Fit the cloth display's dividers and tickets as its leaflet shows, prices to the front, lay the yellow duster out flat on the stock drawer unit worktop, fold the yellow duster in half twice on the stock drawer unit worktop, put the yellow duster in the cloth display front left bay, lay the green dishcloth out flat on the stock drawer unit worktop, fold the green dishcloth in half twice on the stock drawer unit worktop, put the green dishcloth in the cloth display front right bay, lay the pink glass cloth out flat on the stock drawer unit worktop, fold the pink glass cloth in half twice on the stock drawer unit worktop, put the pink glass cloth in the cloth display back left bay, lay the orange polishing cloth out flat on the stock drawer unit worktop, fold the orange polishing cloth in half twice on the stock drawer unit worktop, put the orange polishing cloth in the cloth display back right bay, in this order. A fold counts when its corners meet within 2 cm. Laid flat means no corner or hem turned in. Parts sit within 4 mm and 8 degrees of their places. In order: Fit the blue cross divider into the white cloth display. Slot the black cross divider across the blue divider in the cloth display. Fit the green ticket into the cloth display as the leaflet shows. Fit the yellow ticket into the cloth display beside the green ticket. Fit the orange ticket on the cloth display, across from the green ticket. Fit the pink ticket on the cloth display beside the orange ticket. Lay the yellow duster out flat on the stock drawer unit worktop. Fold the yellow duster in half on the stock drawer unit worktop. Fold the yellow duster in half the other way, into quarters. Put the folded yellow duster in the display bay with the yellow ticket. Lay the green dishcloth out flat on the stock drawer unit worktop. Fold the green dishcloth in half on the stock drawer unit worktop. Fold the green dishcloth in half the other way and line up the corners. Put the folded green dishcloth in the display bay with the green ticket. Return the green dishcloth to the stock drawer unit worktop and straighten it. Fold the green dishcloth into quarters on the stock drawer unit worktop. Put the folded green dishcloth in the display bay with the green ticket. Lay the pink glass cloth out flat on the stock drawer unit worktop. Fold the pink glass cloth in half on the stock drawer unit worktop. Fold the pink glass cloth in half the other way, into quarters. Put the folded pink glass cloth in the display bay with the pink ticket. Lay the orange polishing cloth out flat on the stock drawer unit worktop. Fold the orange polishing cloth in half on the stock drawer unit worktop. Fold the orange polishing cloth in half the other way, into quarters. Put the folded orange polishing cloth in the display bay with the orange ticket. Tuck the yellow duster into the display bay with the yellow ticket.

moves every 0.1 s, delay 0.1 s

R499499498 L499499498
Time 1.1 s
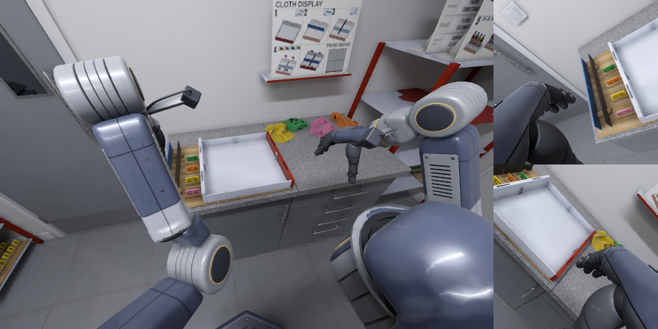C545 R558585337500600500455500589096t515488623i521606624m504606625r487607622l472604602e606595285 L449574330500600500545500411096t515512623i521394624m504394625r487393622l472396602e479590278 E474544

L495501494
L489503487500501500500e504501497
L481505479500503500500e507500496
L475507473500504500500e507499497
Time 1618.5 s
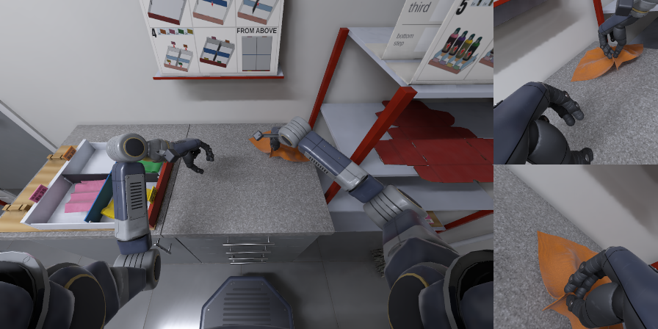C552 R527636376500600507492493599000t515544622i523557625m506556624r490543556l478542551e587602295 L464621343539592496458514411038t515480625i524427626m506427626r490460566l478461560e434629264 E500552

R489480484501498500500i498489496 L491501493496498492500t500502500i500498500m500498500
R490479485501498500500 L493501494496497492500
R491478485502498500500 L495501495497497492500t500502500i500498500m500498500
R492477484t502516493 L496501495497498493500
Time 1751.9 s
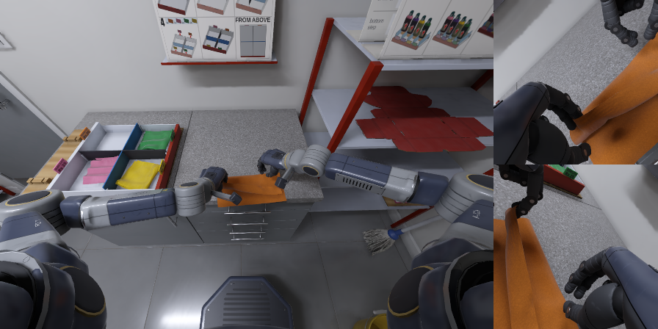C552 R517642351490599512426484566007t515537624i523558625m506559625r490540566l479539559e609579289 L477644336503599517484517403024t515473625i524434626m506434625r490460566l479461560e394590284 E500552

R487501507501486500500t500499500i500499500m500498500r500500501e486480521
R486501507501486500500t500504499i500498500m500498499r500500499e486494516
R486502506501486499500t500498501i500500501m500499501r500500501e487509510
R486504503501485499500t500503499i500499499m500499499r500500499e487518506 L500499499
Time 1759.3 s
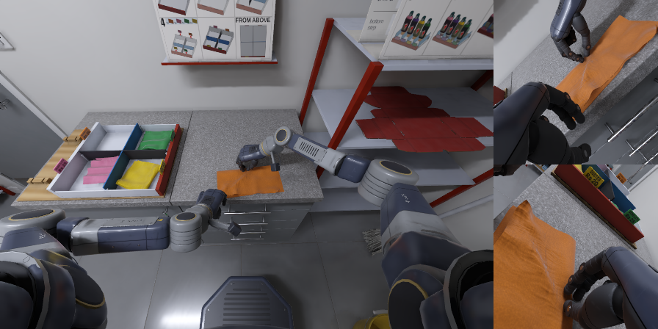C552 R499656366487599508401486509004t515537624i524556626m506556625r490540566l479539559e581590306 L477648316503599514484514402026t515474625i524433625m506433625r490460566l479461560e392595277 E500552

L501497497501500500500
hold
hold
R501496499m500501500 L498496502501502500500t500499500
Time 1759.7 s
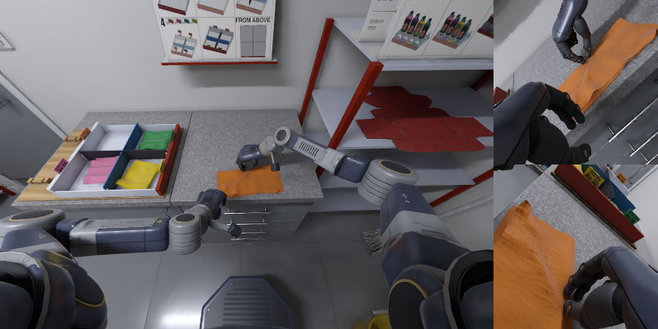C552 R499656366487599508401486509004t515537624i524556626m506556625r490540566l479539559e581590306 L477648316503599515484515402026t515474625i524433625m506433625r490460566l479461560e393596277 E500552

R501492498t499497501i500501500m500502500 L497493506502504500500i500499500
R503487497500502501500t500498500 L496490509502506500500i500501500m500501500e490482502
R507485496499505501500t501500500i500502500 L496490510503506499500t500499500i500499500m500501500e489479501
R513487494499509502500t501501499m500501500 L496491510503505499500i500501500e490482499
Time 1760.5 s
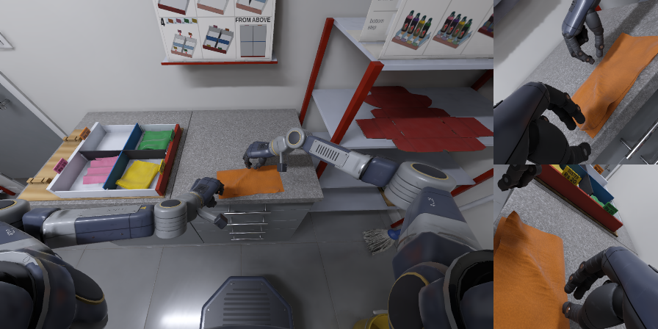C552 R508646362484598509406482530009t515534625i523559626m506559625r490540566l479539559e596585299 L473642325507598521471522407023t515472625i524434625m506434625r490460566l479461560e385582275 E500552

R517490491498512503500t500499500i500502500m500502500 L496494510502504499500
R518490492499512502500t500499500i500501500 L496495510503504500500
R517491491500512502500t500498500i500502500 L496495510503504500500t500499500i500499500
R517493490500512503500i500501500m500501500 L498497508502503499500i500501500
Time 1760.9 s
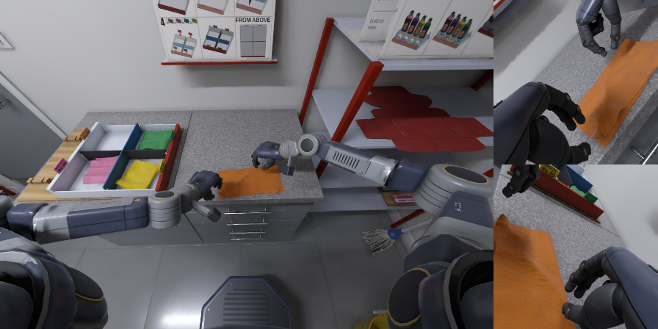C552 R515642359482598511414479547012t515533625i524560626m506561625r490540566l479539559e605579294 L472639330509597524465525410023t515472625i524434625m506435625r490460566l479461560e383578274 E500552

R518495489501512503500i500501500m500501500 L498499507502502499500
R518497489502513502500i500501500 L499500506502502499500
R517498489502512502500t500499500m500501500e513483489 L499500506502503499500t500499500i500499500
R516497488502512502500i500501500m500501500 L498500506502503499500i500500501
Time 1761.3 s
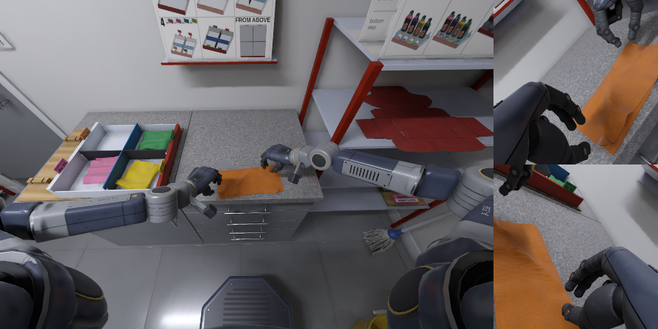C552 R523641355481597517425475562015t515532625i524562626m506562625r490540566l479539559e613572288 L471639334511596526462528412022t515471625i524435625m506435625r490460566l479461560e382577274 E500552

R516497488502512502500t500498500i500501500m500502500 L498500506502502499500
R516496489502512503500i500501500 L499499505502502499500i500501500
R517496490503512503500i500502500 L499499505502503499500m500501500
R517497490503513502500t500499500m500501500 L499500506502503499500
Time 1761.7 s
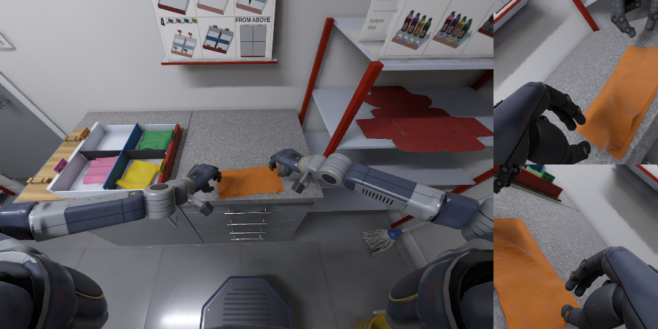C552 R529639351480595522437470572018t515530625i524563626m506563625r490540566l479539559e617582277 L471639336513595528459531414021t515471625i524435626m506435625r490460566l479461560e382576273 E500552

R516497490502512501500 L499500506502502499500
R513497492502509501500 L499500504502501499500
R509498495501506501500 L499500503501501499500
R505500497
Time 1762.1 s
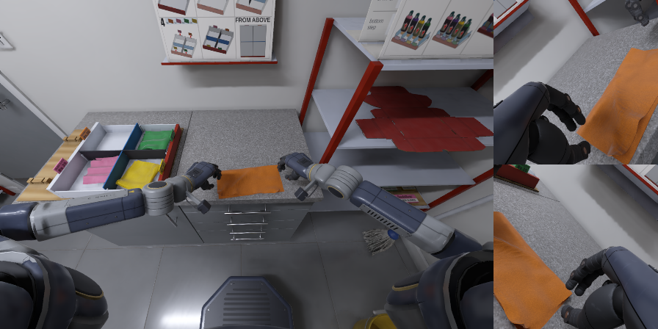C552 R536638348482594529450466580019t515530625i524564626m506564625r490540566l479539559e617596261 L470639339515594530457533416020t515471625i524435625m506436625r490460566l479461560e381577272 E500552

R501500498500501500500
R500500499
hold
hold
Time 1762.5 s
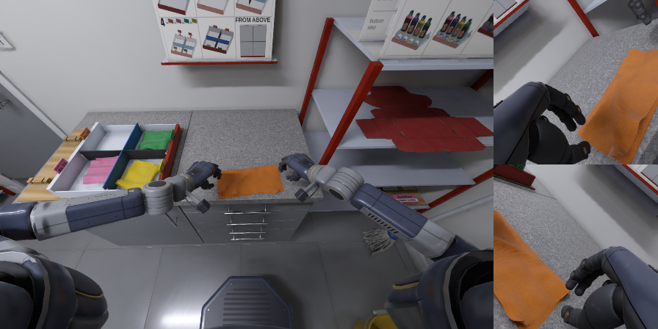C552 R537638348483594529452466581020t515530625i524564626m506564625r490540566l479539559e616597259 L470639339516594529457534416020t515471625i524435625m506436625r490460566l479461560e381577272 E500552

hold
hold
L500499499
hold
hold
L500499498
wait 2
B496498500
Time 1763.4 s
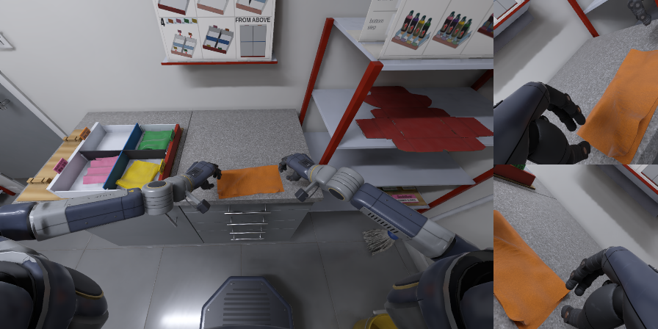C552 R537638348483594529452466581020t515530625i524564626m506564625r490540566l479539559e616597259 L470639339516594529457534416020t515471625i524435625m506436625r490460566l479461560e381576272 E500552

B485492500
B472486500
L503497495501500501500 B466483500
B470485500
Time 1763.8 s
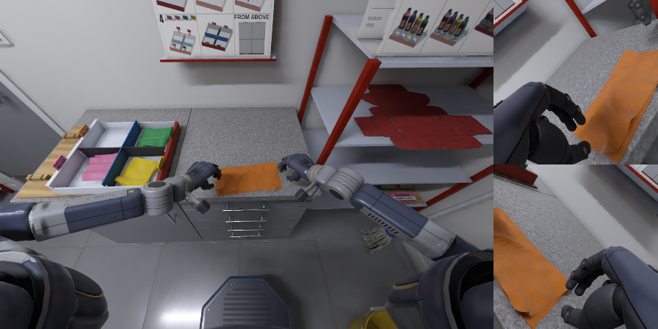C553 R537639346483594528452467581020t515530625i524564626m506564625r490540566l479539559e618597254 L471639338516594529457533416020t515471625i524435625m506436625r490460566l479461560e383576267 E500552

B482491500
hold
L495504508
hold
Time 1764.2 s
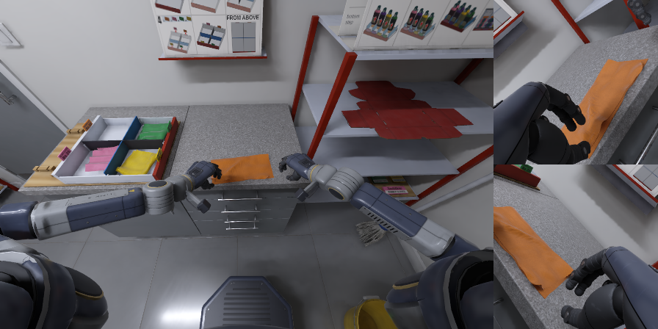C552 R536638349482594530452465581020t515530625i524564626m506564625r490540566l479539559e614598262 L470638341515594530457534416020t515471625i524435625m506436625r490460566l479461560e380577275 E500552

hold
hold
hold
hold
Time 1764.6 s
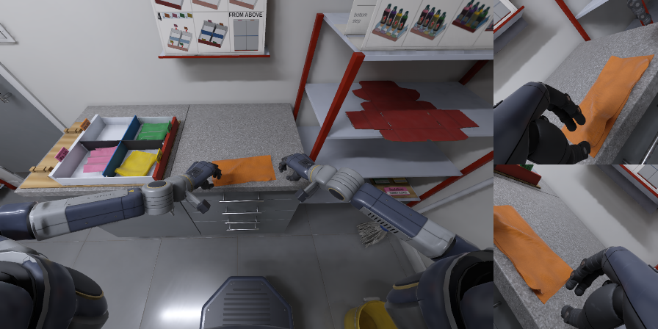C552 R537638347483594529452466581020t515530625i524564626m506564625r490540566l479539559e616597258 L470639339515594530457534416020t515471625i524435625m506436625r490460566l479461560e381576272 E500552

hold
hold
R499500500 Lt500501500m500499500
R496499501500497500500 L500499500499500501500
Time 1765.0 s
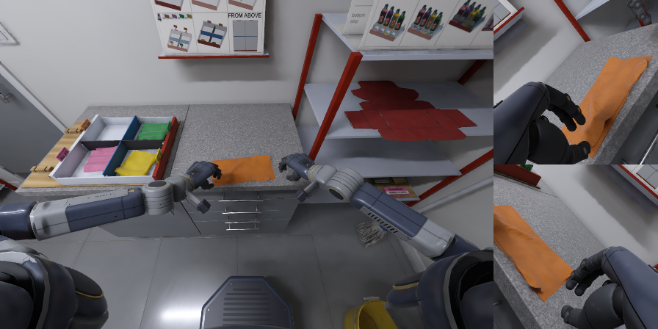C552 R537639348483594529452466581020t515530625i524564626m506564625r490540566l479539559e616597258 L470639339515594530457533416020t515471625i524435625m506436625r490460566l479461560e382576272 E500552

R491499505499494499500t500501500i500499500m500499500 L500499503497501502500t500503500i500498500m500498500
R486499512498491498500 L499500507495501503500t500502500m500498500
R483500516498488498500t500502500 L499501510494501503500t500503500i500497500m500497500
R481499516498487498500i500498500m500499500 L499501510493501503500
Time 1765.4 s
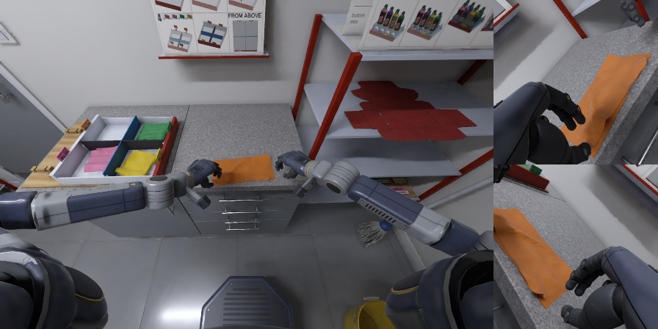C552 R532639352482595525443469576018t515530625i524563626m506563625r490540566l479539559e617587273 L470639342513596524455527415025t515473625i524434625m506433625r490460566l479461560e384568280 E500552

R481499514498487498500i500499500 L499499509494501504500t500503500i500497500m500497500
R482498514498488499500t501506498i500497499m500497499 L499499508494501504500
R484497515499489499500t500502500i500498500m500498500e482465536 L500498508494501503500
R483497516499489498500t500504499i500498499m500498499e482494524 L500499509494501503500t500502500i500497500m500498500
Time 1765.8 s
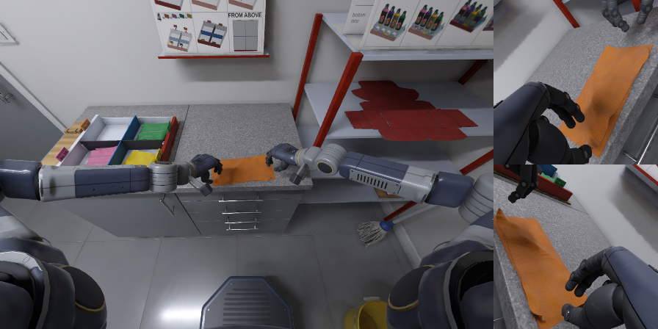C552 R524638358480596518428473564012t515534624i524561625m506561625r490540566l479539559e611568291 L469640345508599514452516414031t515476625i524431625m506430625r490460566l479461560e390554289 E500552

R481498515498488498500t500499500i500499500m500499500e482517516 L500499509494501504500i500498500
R480500512499489498500t500503499i500498499m500498499 L501500507494500504500t500503500i500498500m500497500
R479503510501490498500t500499501i500500501m500500501 L501501505494500503500i500499500m500498500
R478504509502490497500t500502500i499500500m500499500 L501502504494500503500t500502500i500498500m500498500
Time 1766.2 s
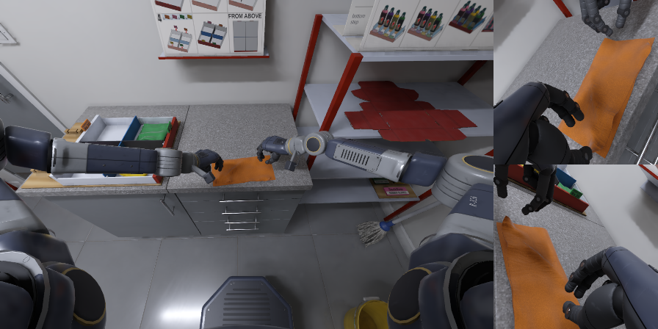C552 R517639364481597513419477553009t515535624i524560625m506560625r490540566l479539559e605573296 L469640349503600506451507413034t515478625i524428625m506428625r490460566l479461560e397545295 E500552

R477504509501490497500t500499501i500500501m500500501 L501502505494500504500t500502500i500498500
R478505509501490497500t500503499i500498499m500498499 L502503504494500504500i500498500m500498500e530480513
R478505509502490497500t500500501i501499500m500499500 L502502504494500504500t501502500e528484511
R478504509502490496500t500503499i500498499m500498499 L502502504494500504500i500499500e527486510
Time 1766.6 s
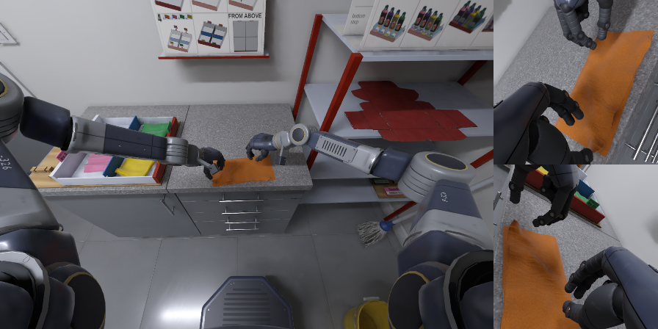C552 R506641369484598512410480538007t515537624i523558625m506559625r490540566l479539559e592580304 L470641351497600495451495413039t514480625i524426625m506426625r490460566l479461560e411533302 E500552

R478503509502490496500t500500501i500500501m500499501 L502502505494500503500t500502500i500498500m500498500e525490509
R478504509502491497500t500504499i500499500m500499500 L502503504495500503500t500502500
R478504509502491497500t500499500 L502502504495500504500i500498500
R482503508501492497500t500499500i500498500m500499500e471500511 L502502502495500503500
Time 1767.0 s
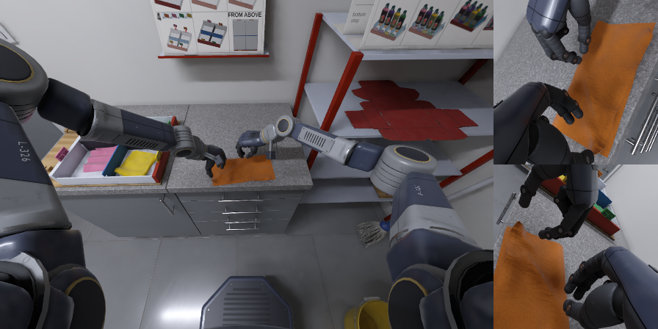C552 R497642373486598512405484525005t515538624i524558625m506558625r490540566l479539559e583581309 L470642353493599488451486414043t515482625i524424625m506424625r490460566l479461560e418530304 E500552

R487502505501494498500e478499508 L502501501496500502500
R494500502
hold
R501499499
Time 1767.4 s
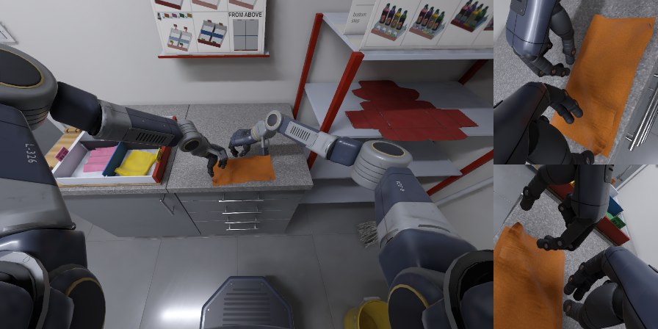C552 R491644376489599512402487516004t515537624i524556625m506557625r490540566l479539559e574581312 L471643354490598482452479415044t515483625i524423625m506423625r490460566l479461560e418533305 E500552

hold
L500500499
R500501499 L500502499e495509501
R500504499 L500504499e493512502
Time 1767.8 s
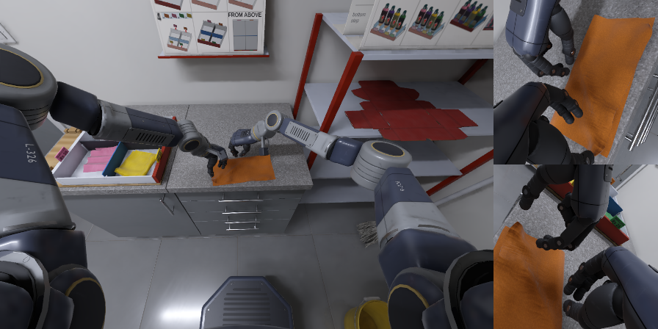C552 R491644376488599513402486516004t515537624i524556625m506557625r490540566l479539559e574581312 L471643354489598482452479415044t515483625i524423625m506423625r490460566l479461560e417534306 E500552

R500508498 L500506498e495513502
R500510498 L501508498e497513503
R501512498 L502509498e497514503
R500511498 L501508499e497513503
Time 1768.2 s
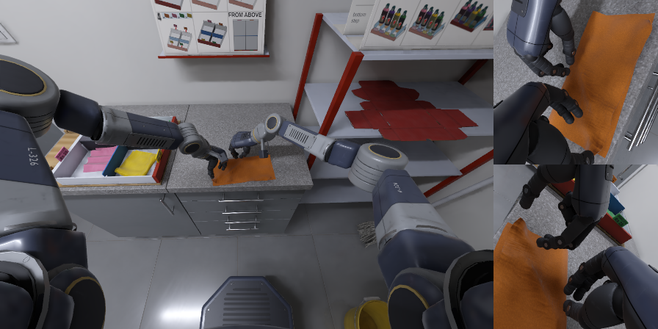C552 R491648376488599512402486516004t515537624i524556625m506557625r490540566l479539559e573583311 L471646354489598482452479415044t515483625i524423625m506423625r490460566l479461560e415538306 E500552

R500512498 L501509499e497514502
R501510498 L500508499e497514502
R501508498 L500507498e496513501
R500505499 L501504499e496512500
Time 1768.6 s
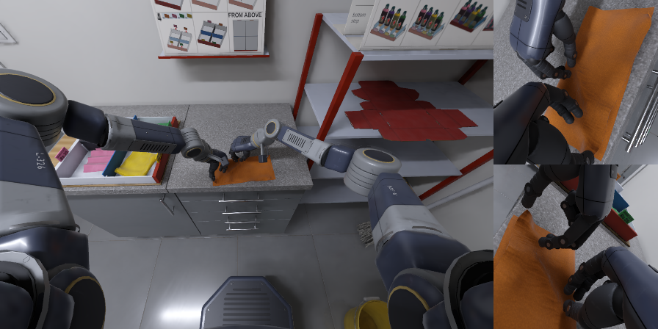C552 R491653375488599513402486516004t515537624i524556625m506557625r490540566l479539559e572587310 L471650354489598482452479415044t515483625i524423625m506423625r490460566l479461560e413544307 E500552

R500503498 L501503499
hold
hold
hold
